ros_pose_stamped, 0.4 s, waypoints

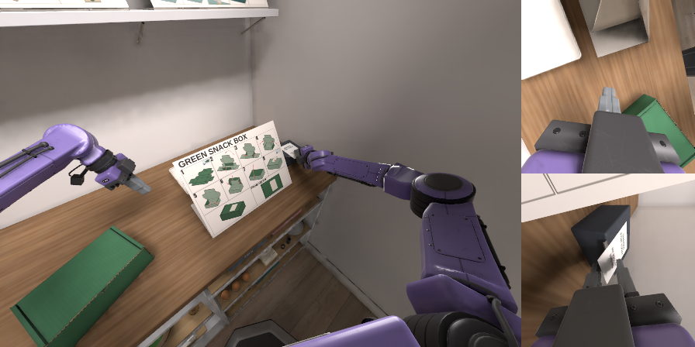R 757 -343 82, 87 2 -50, 48 22 85, 30. L 575 277 175, 0 -38 -93, -100 0 0, 0. Base. Head -12 44. Camera 130 -17 608, 70 -15 -69, -21 -98 0
right_pose: {position: {x: 0.7573, y: -0.3426, z: 0.0822}, orientation: {x: 0.536, y: 0.679, z: 0.317, w: 0.388}}
right_gripper: {position: 0.0303}
left_pose: {position: {x: 0.5754, y: 0.2773, z: 0.1747}, orientation: {x: 0.694, y: -0.694, z: 0.135, w: 0.137}}
left_gripper: {position: 0.0000}
base: {forward: 0.0000, left: 0.0000, turn_left: 0.000}
head: {pan: -0.210, tilt: 0.767}

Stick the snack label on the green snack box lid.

right_pose: {position: {x: 0.7576, y: -0.3425, z: 0.0840}, orientation: {x: 0.536, y: 0.679, z: 0.318, w: 0.388}}
right_gripper: {position: 0.0000}
left_pose: {position: {x: 0.5755, y: 0.2774, z: 0.1746}, orientation: {x: 0.694, y: -0.694, z: 0.135, w: 0.138}}
left_gripper: {position: 0.0001}
